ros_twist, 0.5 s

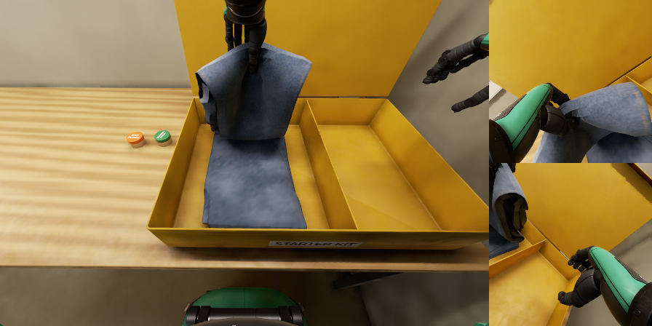R 472 -391 1098, 24 7 -97, 93 25 25, 59, tips 15 10 125, 21 84 125, 4 84 126, -12 85 122, -28 87 109. L 578 -18 1108, 18 0 -98, -98 1 -18, 8, tips 15 -32 125, 23 -55 126, 5 -55 126, -13 -50 121, -27 -49 109. Base. Head 0 42. Camera 145 0 1273, 64 0 -77, 0 -100 0

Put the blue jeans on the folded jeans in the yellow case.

right_twist: {linear: {x: 0.000, y: 0.000, z: 0.000}, angular: {x: 0.00, y: 0.00, z: 0.00}}
right_gripper: {position: 0.059}
right_thumb: {thumb_x: 0.000, thumb_y: 0.000, thumb_z: 0.000}
right_index: {index_x: 0.000, index_y: 0.000, index_z: 0.000}
right_middle: {middle_x: 0.000, middle_y: 0.000, middle_z: 0.000}
right_ring: {ring_x: 0.000, ring_y: 0.000, ring_z: 0.000}
right_little: {little_x: 0.000, little_y: 0.000, little_z: 0.000}
left_twist: {linear: {x: -0.085, y: 0.002, z: -0.034}, angular: {x: 0.00, y: 0.00, z: 0.00}}
left_gripper: {position: 0.000}
left_thumb: {thumb_x: 0.000, thumb_y: 0.000, thumb_z: 0.000}
left_index: {index_x: 0.000, index_y: 0.000, index_z: 0.000}
left_middle: {middle_x: 0.000, middle_y: 0.000, middle_z: 0.000}
left_ring: {ring_x: 0.000, ring_y: 0.000, ring_z: 0.000}
left_little: {little_x: 0.000, little_y: 0.000, little_z: 0.000}
cmd_vel: {linear: {x: 0.000, y: 0.000}, angular: {z: 0.000}}
head: {pan: 0.00, tilt: 0.00}
